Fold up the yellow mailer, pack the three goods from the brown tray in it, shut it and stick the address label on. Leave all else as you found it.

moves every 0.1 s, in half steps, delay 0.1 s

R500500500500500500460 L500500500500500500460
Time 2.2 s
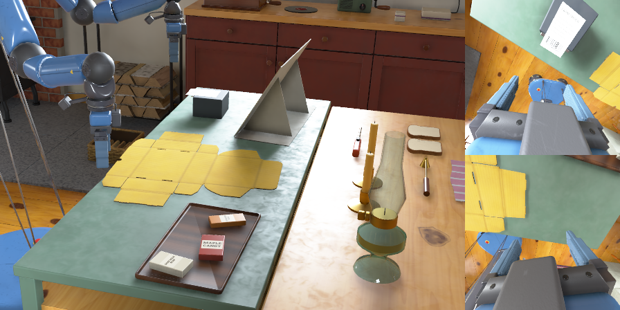C524 R423669620500600500513500401094e365622674 L450658824500600500513500401094e372617818

R495502528500498500460 L474512499500502498460
R490508570498498500460 L434530496502504496460
R484510598498496500500 L406544496504506496500
R482510604498496502500 L400546498504508498500
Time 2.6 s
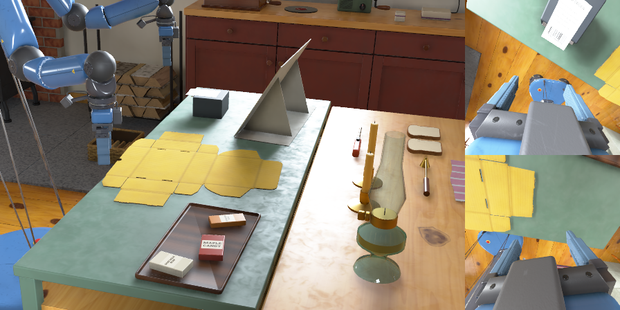C524 R422670629500600499514499401087e363625679 L441663823502600501511501401087e365622818

R484510602498496502460 L402546498504508502460
R486512602500496500460 L404546496504508504460
R486514602500496500460 L404546494504506508460
R486514600498496500463 L404546496502506510463
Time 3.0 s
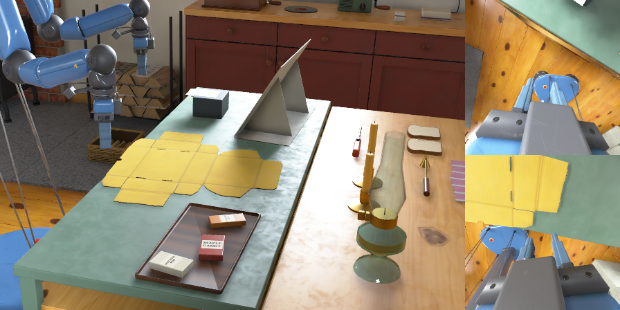C524 R419672652500600497517497402030e353632692 L419673822501600504505504400029e343632816

R486514600498496500500 L404544496502508508500
R486512602500496500500 L402540496504508506500
R486512602500496500500 L426528496
R486512602500496502500 L468512499
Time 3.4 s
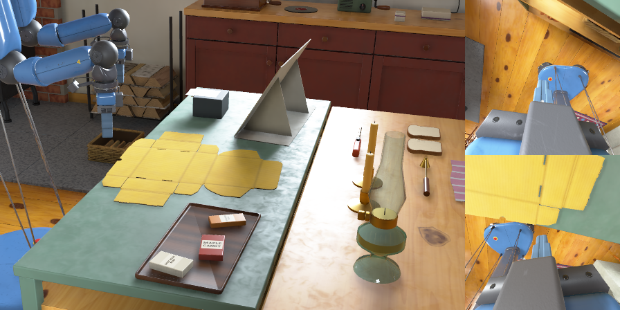C524 R416675675500600495520495402000e343635702 L398682821496600507499506400000e323636814

R486514602500496504500
R488516600500496504500 L502500500
R488518600500496502500
R488518602500496500500
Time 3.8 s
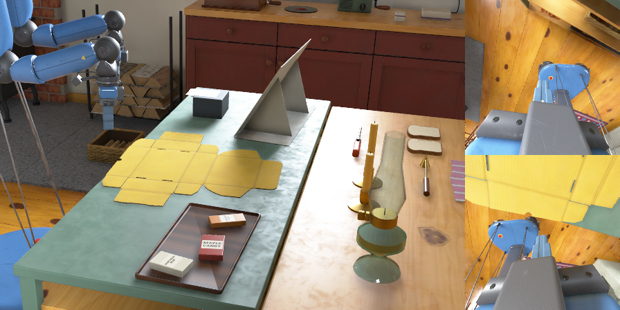C524 R412679697498600494523494403000e336636706 L396683821496600507499507400000e319636814

R486520602500496500500
R486520600500496502500
R490514574
R497506532
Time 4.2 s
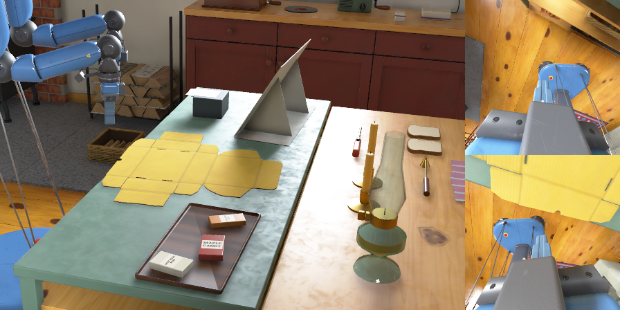C524 R409683719497600492526493404000e333636708 L396683821496600507499507400000e319636814

R502502506
hold
hold
B502496496
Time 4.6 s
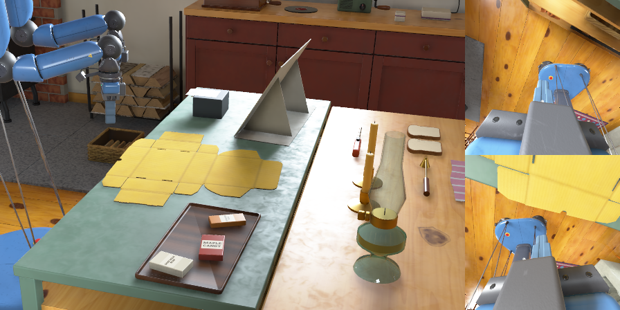C524 R409683721497600493526494404000e333636708 L396683821496600507499507400000e319636814

B508487486
B516476474
B523465462
B528456453
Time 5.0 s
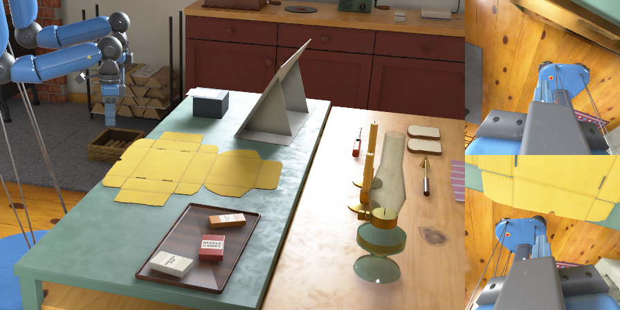C524 R411682709497600492521493402000e335636702 L404683811497600506493506400000e326636809

B530451449
R501502494500500500500 B531450448
R496498501 B528454451
B524460457
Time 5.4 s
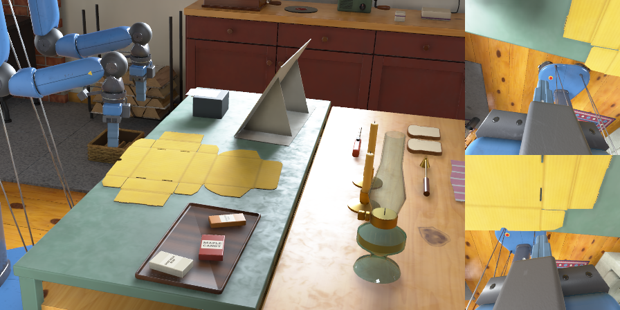C524 R419684671496600494505494400000e341636678 L428683772497600508478507403000e348636785

B519470466
B512481478
hold
hold
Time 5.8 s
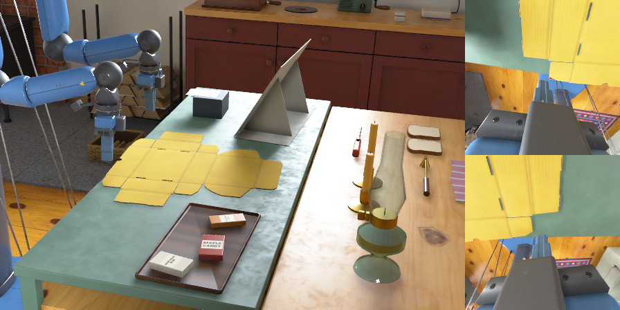C524 R419684650495600494496494400000e343636662 L437683750498600508469507405000e361636767

hold
hold
hold
L502500493
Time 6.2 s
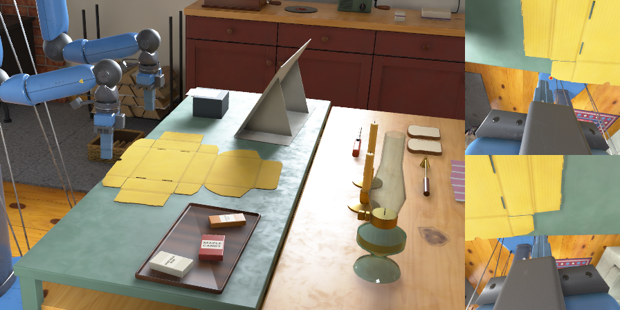C524 R418683652495600493496493400000e343636662 L436683752498600507470506405000e361636767

hold
hold
hold
hold
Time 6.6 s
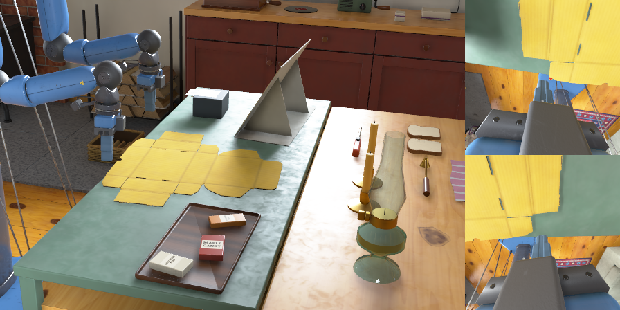C524 R419683651495600494496494400000e343636662 L436683751498600508470507405000e361636767

R500504500 L500504500
R499516498e500516500 L499516498e500516500
R499526498e500528500 L499524498e500528500
R500522500e500526500 L500520500e500526500
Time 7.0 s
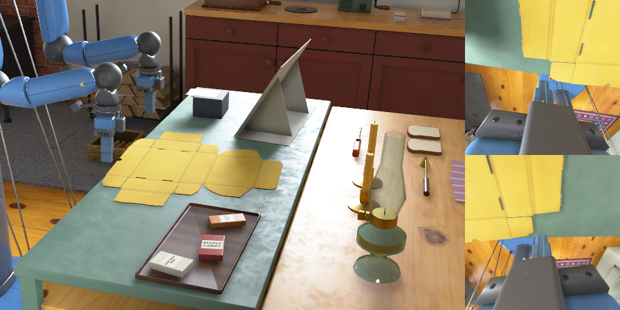C524 R419686651495600494496494400000e343638662 L436686751498600507470506405000e361638767

L501508502
L501502502
hold
hold
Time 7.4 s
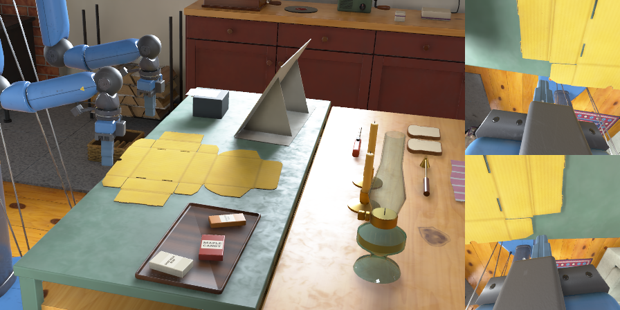C524 R419688651495600494496493400000e343641662 L436688751498600507470506405000e361641767

hold
R502530499 L500528500
R504556501500498500500 L501554502
R502540501 L499540502
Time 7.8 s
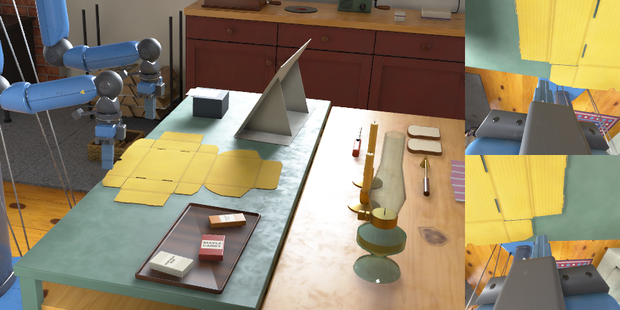C524 R419692651495600494497494400000e343641662 L436692751498600508470507405000e361641767

hold
R498500501
hold
hold
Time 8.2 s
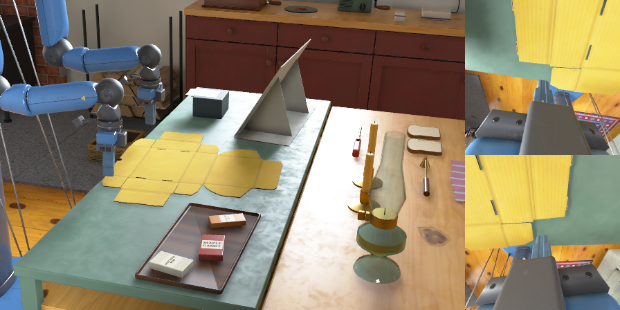C524 R419695652495600494497493400000e342641662 L436695752498600507470506405000e360641767

hold
hold
L501500498
hold
hold
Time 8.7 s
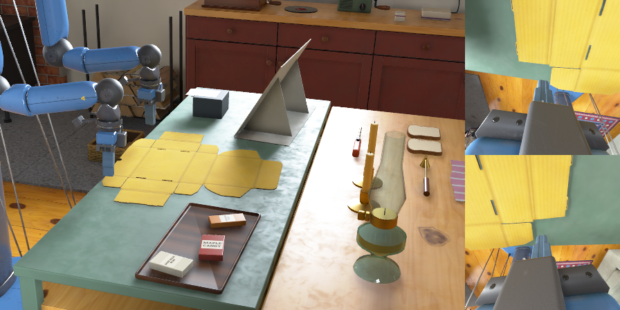C524 R419695652495600494497494400000e342641662 L436695751498600507470506405000e360641767

hold
R501538502 L499540502
R501574502 L499574504
R499564502 L499564502
R499532504 L501534496
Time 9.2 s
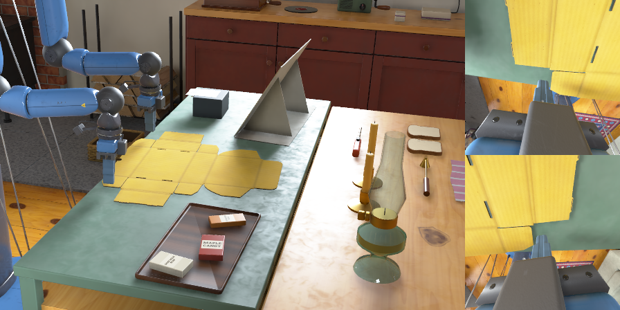C524 R419704652495600494497493400000e343641662 L436703752498600508470507405000e360641767

R501512512 L499514488
R503506518 L495504483
R503506518 L497504482
R504506513501500498500 L499502490499500498500
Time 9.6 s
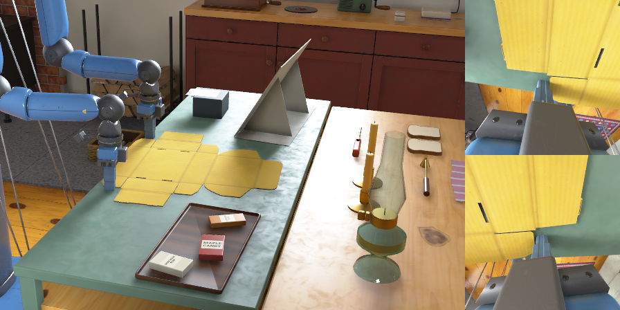C524 R419707653496600493497493400000e343641662 L436707750498600508470507405000e361641767

R503498510498498478500 L500496494496502478500
R503488512496496457500 L500486494490502457500
R499476513504502449500 L497474490480498452500
R499468517515508450500 L494468485471492458500
